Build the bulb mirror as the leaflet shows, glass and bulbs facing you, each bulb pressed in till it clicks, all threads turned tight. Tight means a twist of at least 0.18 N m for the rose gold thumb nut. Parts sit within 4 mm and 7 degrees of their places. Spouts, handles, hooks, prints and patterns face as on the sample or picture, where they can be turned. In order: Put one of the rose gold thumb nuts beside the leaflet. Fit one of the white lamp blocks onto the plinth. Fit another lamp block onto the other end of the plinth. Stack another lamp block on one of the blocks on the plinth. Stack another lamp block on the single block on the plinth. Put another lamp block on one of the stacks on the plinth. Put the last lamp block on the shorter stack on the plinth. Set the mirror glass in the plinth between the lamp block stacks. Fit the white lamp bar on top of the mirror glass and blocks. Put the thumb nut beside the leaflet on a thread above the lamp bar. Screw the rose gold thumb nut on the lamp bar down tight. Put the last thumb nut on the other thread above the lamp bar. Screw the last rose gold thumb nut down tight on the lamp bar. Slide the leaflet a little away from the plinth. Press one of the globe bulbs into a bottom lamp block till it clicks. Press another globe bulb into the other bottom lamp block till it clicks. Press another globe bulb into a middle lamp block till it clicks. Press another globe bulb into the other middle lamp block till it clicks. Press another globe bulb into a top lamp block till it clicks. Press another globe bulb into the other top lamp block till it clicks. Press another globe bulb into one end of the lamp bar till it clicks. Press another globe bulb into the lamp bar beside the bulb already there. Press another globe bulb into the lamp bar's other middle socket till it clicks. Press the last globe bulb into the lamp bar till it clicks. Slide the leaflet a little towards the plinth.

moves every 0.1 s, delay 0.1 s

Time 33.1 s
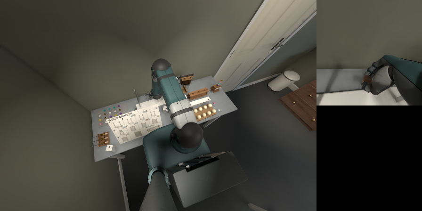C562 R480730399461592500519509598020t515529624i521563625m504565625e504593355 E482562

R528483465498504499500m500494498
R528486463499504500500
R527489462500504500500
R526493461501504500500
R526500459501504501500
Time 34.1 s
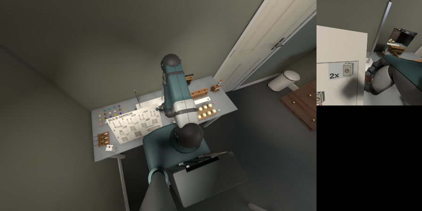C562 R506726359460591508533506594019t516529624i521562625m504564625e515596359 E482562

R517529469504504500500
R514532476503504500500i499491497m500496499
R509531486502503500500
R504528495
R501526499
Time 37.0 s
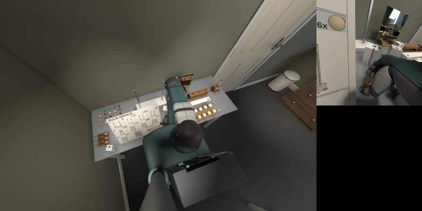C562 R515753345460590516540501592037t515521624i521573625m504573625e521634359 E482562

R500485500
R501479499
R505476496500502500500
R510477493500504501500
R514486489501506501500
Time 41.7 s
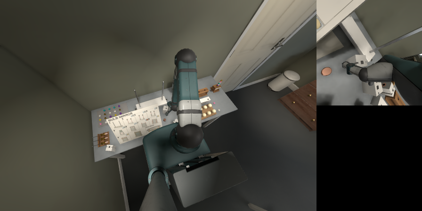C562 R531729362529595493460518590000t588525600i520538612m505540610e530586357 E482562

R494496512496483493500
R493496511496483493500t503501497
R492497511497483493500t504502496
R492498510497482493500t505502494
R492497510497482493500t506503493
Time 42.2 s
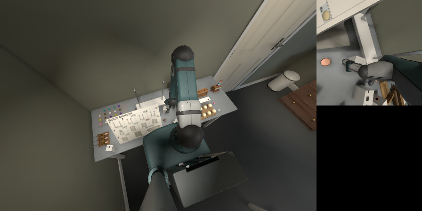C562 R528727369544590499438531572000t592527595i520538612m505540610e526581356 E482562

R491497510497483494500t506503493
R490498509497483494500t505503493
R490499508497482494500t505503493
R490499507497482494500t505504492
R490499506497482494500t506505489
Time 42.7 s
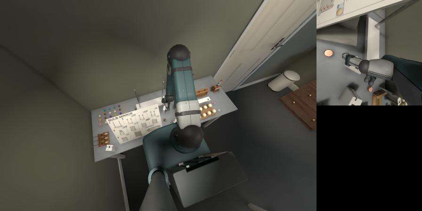C562 R524725374553584511422543546000t601531584i520538612m505540610e521579354 E482562

R490500506497482494500t506505489
R489500506497482495500t504504492
R489500504497483495500
R489500503497483495500
R489500503497482495500
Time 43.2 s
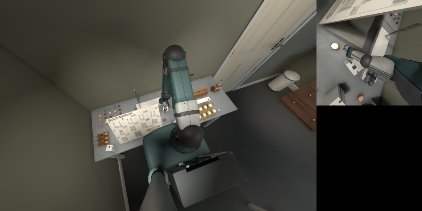C562 R519725378555579525417553516000t608537571i520538612m505540610e516579353 E482562

R489501503497482495500
R490501501497482495500
R490501501497482496500
R490501500497482496500
R490502499497482496500
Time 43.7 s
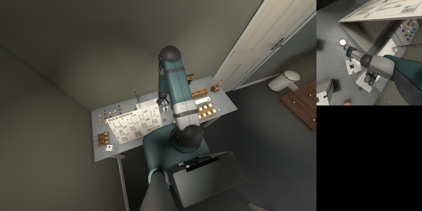C562 R513725380552576539422561485000t608538571i520538612m505540610e511580353 E482562

R490502499497481496500
R490501499497481496500
R491501498497482496500
R492502497497482497500
R493502496497482497500
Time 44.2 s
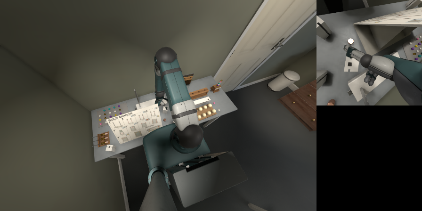C562 R507726379542575551437564457000t608538571i520538612m505540610e507581352 E482562

R493501496496482497500
R493501496496482497500
R494502496496482497500
R495502495496482497500
R496501495496483498500
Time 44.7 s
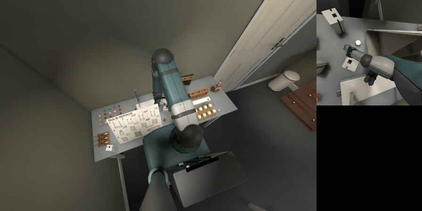C562 R503727378527577558460564434000t608538571i520538612m505540610e503582351 E482562

R496501495497485498500
R497501496497488499500
R499501497498492499500
R499500499498495499500
hold
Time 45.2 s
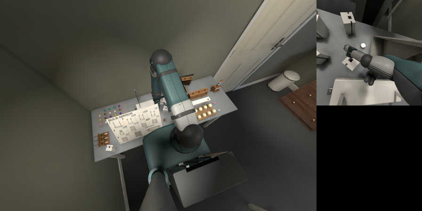C562 R501728375515579559480561423000t608538571i520538612m505540610e502582351 E482562

R500500500
hold
hold
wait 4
R503501503
R507502508
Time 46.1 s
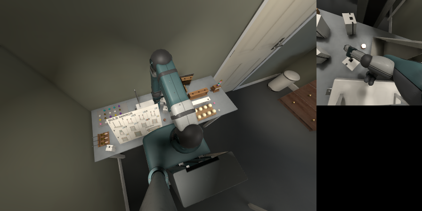C562 R501728375514580558482560422000t608538571i520538612m505540610e502582351 E482562

R513505515
R517508520501500500500
R516515519
R512522514
R507525507
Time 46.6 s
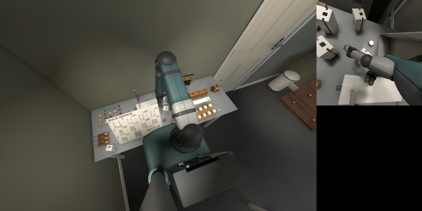C562 R508733384514580559481560422000t608538571i520538612m505540610e507587354 E482562

R502525502
R501522499
R502519499
R502513500
R502507499
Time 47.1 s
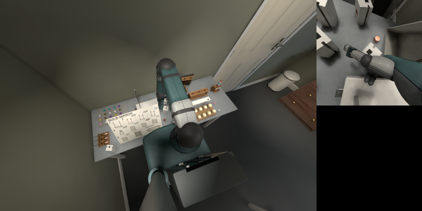C562 R509745385514580559481560422000t608538571i520538612m505540610e509599358 E482562

R502503499
hold
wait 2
Rt501498499
Rt493513505
Rt487522507
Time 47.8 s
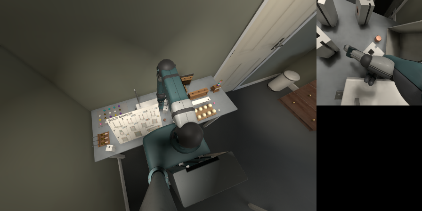C562 R510746385514580559481560423000t609537571i520538612m505540610e509601358 E482562

Rt485523506
Rt480523503
Rt478522501
Rt478519500
Rt478517500
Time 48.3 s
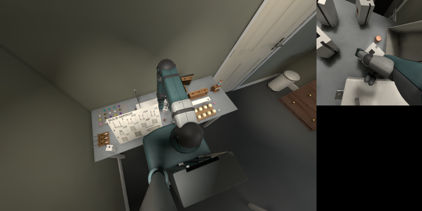C562 R510746385514580559482560422000t587567577i520538612m505540610e509601358 E482562

Rt478516501
Ri500498499
R500502500501500500500t481513502i500497498
Rt481511503i500495497
Rt482510503i500494497
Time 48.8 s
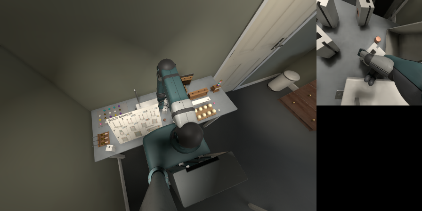C562 R510745385514580558482559421000t582574577i520539612m505540610e509600358 E482562

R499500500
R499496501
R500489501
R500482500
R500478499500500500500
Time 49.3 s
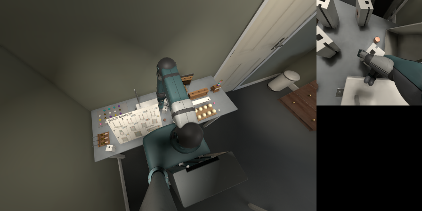C562 R510742385514580559482560422000t581573579i520536611m505540610e509598358 E482562

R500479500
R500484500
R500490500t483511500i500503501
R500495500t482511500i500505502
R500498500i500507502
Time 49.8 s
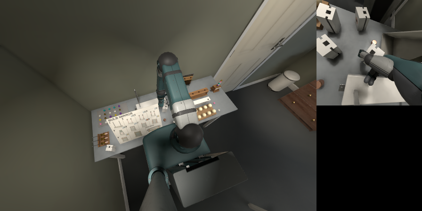C562 R510734385514580559482560422000t581573579i520538612m505540610e510589356 E482562

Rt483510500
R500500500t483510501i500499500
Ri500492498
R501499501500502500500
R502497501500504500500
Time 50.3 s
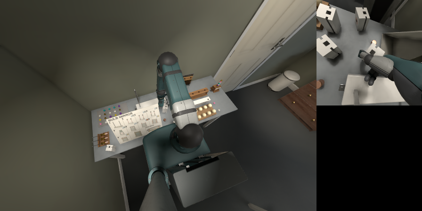C562 R510734385514580559482560422000t581573580i520541614m505540610e510589356 E482562

R504493502500507500500
R505490503499510500500
R507487505499514500500
R509486506500516500500
R510485505500518500500
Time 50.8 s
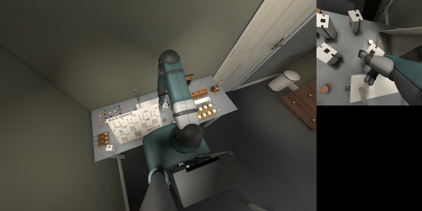C562 R513729386525580555467560427000t582572580i520539613m505540610e512586355 E482562

R510484504500519500500
R510483503500519500500
R510484503500519500500
R510484503500519500500
R511484502500519500500
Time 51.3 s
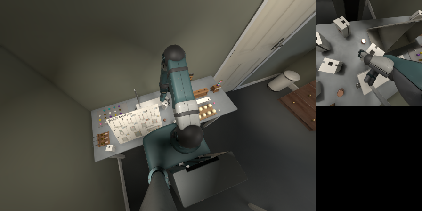C562 R519720388542580543444560443000t583572580i520539613m505540610e516579353 E482562

R510484501500519500500
R510485500500519500500
R510484499500519500500
R510484498500518500500
R509485498500518500500
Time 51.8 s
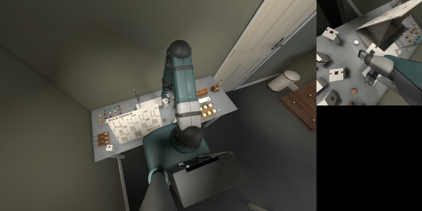C562 R525712387554580526428560467000t581572580i520538613m505540610e520573351 E482562

R509485498500519500500
R508485498500519500500
R508485497499519500500
R508485496499519500500
R507485495500519500500
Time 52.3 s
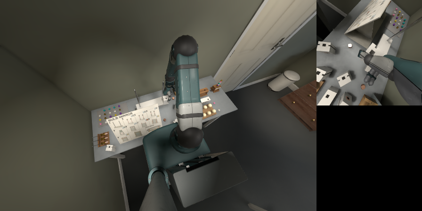C562 R530704385560580506420560494000t581572580i520538613m505540610e524567348 E482562

R507485495500519500500
R506485495499519500500
R506485495499519500500
R505485495500519500500
R504485494500519500500
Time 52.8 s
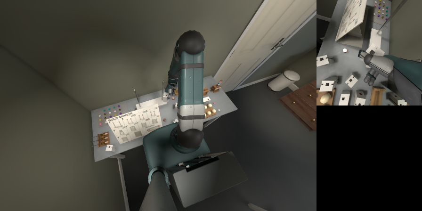C562 R533695381557580482424560524000t582572580i520538613m505540610e528559343 E482562

R504485494500519500500
R503486494499518500500
R502486495499519500500
R502485495500519500500
R502485494500519500500
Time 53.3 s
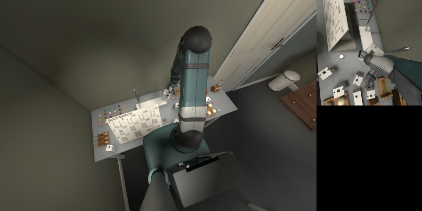C562 R534688378549580465435560547000t582572580i520538613m505540610e530555339 E482562

R501486494500519500500
R500486494499519500500
R499486495499518500500
R498486495500518500500
R498486496500519500500
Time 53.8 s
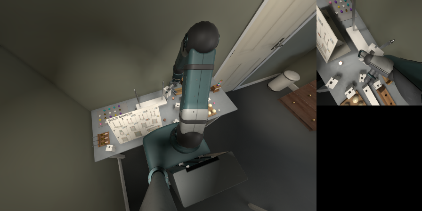C562 R534680374534580450455561566000t581573580i520538613m505540610e531550333 E482562

R498486496500519500500
R497487497499519500500
R496487497499519500500
R496487498500519500500
R496486499500519500500
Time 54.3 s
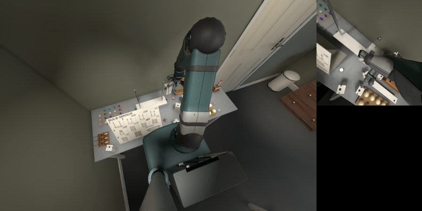C562 R531673372514579440482561577000t581573580i520538613m505540610e532545328 E482562

R495487500500519500500
R494488500500518500500
R493488500500518500500
R493488501500519500500
R493488502500519500500
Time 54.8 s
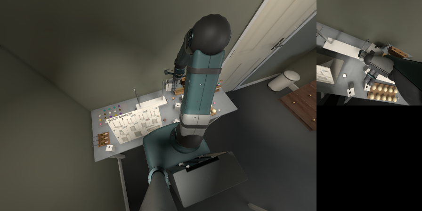C562 R527666372493579440510561579000t581573580i520538613m505540610e531541322 E482562

R493489504501519500500
R492490505501519500500
R491490505500519500500
R490490507500519500500
R491491508501518500500
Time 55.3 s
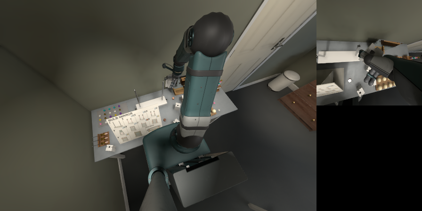C562 R522661374472580446537561570000t582572580i520538613m505540610e530539319 E482562

R491491508501518500500
R490491509501519500500
R489492510501519500500
R490493510501519500500
R490494510501519500500
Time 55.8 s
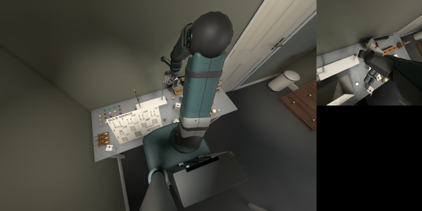C562 R516656380455580460559560554000t581573580i520538613m505540610e529538317 E482562

R490494511501519500500
R490494512501519500500
R490495511501517500500
R494497507501511500500
R498499502
